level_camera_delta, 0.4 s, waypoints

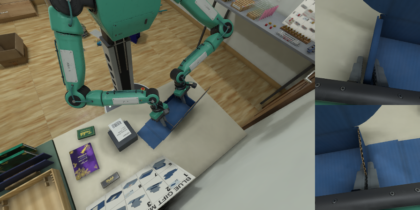R 115 787 341, 42 83 -37, -67 0 -74, 2. L 260 790 519, 42 87 -24, -62 8 -78, 20. Base. Camera 1613, 8 86 51, 100 -9 0

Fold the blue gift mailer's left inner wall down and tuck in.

R500509498501500501498 L502504504504496494503 B500500500
